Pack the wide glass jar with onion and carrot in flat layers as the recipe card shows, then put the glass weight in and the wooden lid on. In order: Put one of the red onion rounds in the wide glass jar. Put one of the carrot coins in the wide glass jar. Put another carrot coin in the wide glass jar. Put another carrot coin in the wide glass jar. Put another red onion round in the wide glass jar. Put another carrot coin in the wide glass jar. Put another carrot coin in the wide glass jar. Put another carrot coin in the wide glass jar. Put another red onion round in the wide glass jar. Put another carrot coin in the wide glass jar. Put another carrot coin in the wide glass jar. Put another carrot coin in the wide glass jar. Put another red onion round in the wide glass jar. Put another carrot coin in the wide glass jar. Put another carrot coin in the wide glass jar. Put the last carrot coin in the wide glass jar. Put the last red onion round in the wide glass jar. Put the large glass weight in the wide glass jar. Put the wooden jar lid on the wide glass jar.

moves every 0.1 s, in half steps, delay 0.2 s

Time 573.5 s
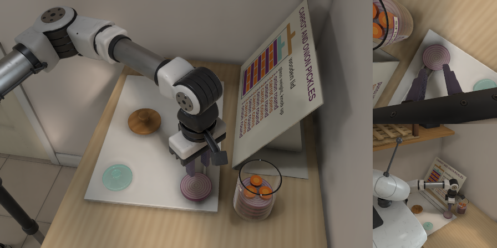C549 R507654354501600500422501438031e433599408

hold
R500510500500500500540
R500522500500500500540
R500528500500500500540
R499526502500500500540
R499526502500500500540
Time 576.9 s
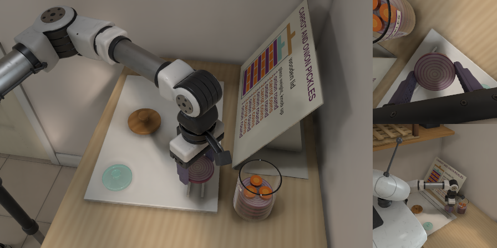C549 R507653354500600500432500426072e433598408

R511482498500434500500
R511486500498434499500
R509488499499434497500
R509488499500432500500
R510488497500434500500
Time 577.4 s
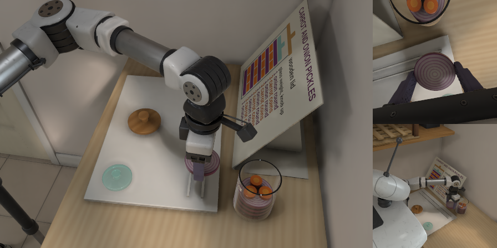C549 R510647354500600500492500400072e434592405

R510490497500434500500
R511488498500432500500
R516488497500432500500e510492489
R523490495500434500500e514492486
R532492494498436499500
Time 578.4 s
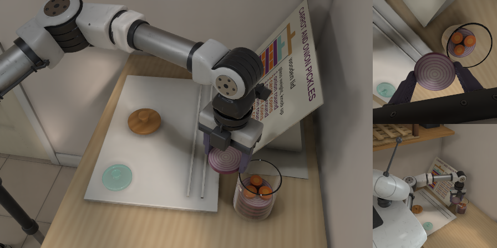C549 R524642351499600500584501445072e444587395

hold
hold
R500498500
R502502501
R502518501
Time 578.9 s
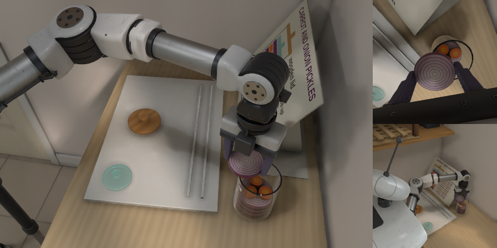C549 R532643350500600500585500448072e449589389

R503536503
R503532503
R502518501
hold
hold
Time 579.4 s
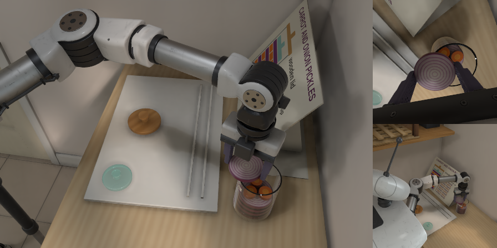C549 R532649350500600500585500448072e450591390

R500500500
hold
R500500500500500500514
hold
hold
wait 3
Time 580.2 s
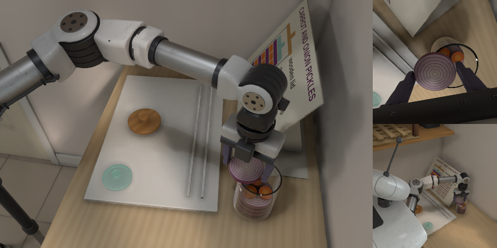C549 R532649350500600500585500448086e450591390

R500500500497500497500
R497500501486500480500
R494498504476500461500
R492496506468500448500
R492496504465500445500
R493496502463500444500
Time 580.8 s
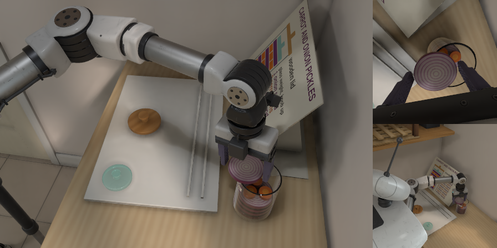C549 R532649350514599492584484448086e443593398

R493494502463502442500e401592569
R493494502463502442500
R492494504463500442500
R494492504463500442500
R494492504465500445500
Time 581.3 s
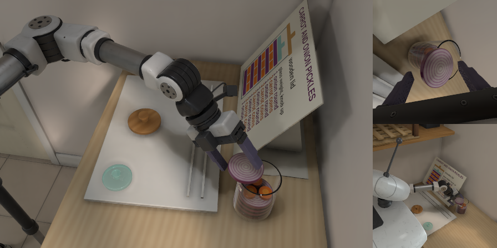C549 R531648351559572464561431462086e417612418

R494494504469500451500
R497496503474500459500
R497498501483500475500
R499500502
hold
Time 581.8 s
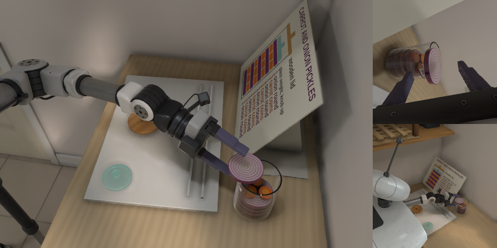C549 R529646352582526450522403487086e398643418

hold
hold
hold
R501502498
hold
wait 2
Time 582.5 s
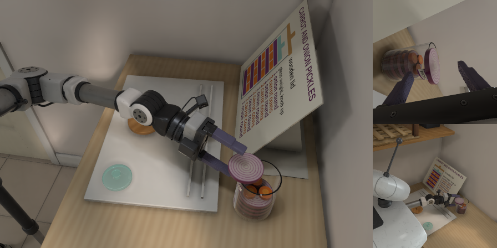C549 R529646352583521449518402490086e396646417

R500500500500500500460
R500500500500500500460
R500500500500500500460
hold
R500500500500500500460
R500500500500500500460
R500500500500500500460
R500500500500500500460
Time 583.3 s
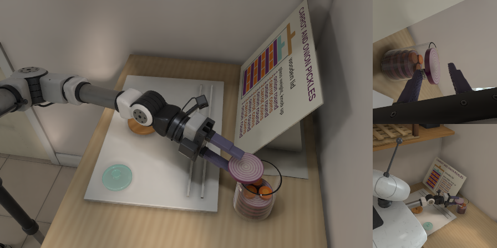C549 R529646352583521449518402490046e397646417

R500500500500500500460
R500500500500500500472
hold
hold
R498492499504500506500
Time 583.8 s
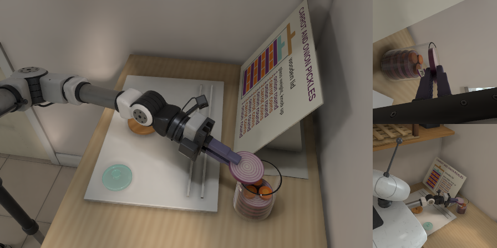C549 R529646352583521449518402490008e397646417

R496476501513500517500
R498466499521500531500
R506464494527500544500e560368517
R517468489529500549500e583352500
R524470485531500549500
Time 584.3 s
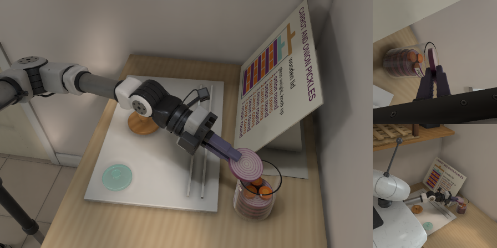C549 R529641352579539452533408480008e404629421

R525478483530500547500
R525484483526500539500
R519490488518500526500
R510496495
R502500501501498503500
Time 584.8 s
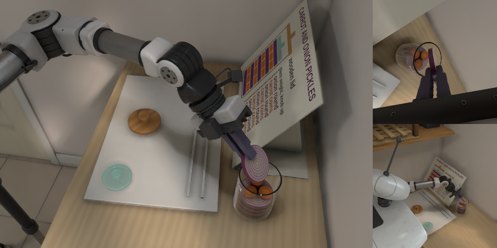C549 R534635349557575465564433461008e423604415

R500500500
hold
R503510499499502497500
R504528499496502494500
R507544498494500492500
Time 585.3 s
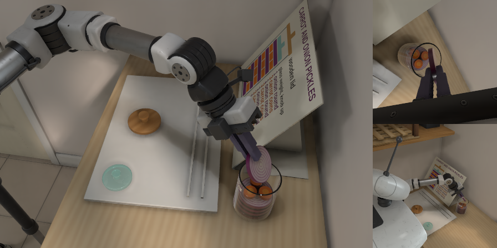C549 R535635348553579468567438459008e426600412

R508548496493500491500
R508544494493500489500
R508540494493500489500
R508528496494500492500
R504514499
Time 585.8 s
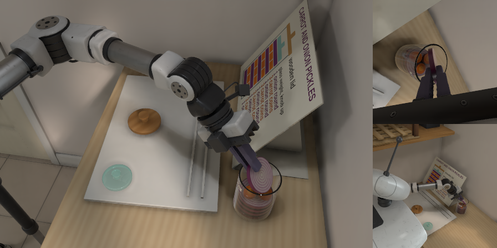C549 R537646347559573464562431462008e424611414

hold
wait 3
R500498500
hold
R499498502
hold
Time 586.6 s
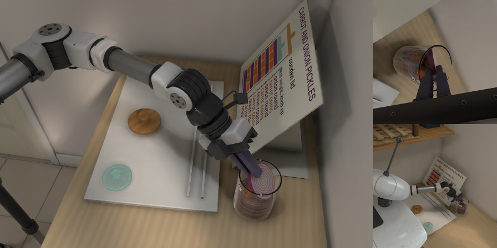C549 R538649347560570463560429463008e424613415

hold
hold
R501500498500500500510
R500500500500500500507
R500500500
hold
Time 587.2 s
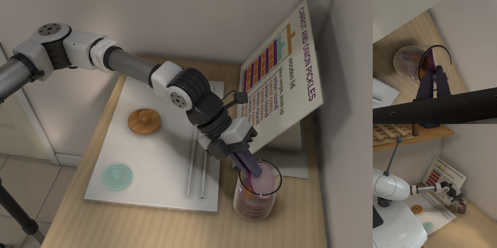C549 R538649347560570463560429463014e424613415

R495490502501500503500
R484474509502500505500
R487464508512498515500
R502470501522498533500
R496466494524500539500
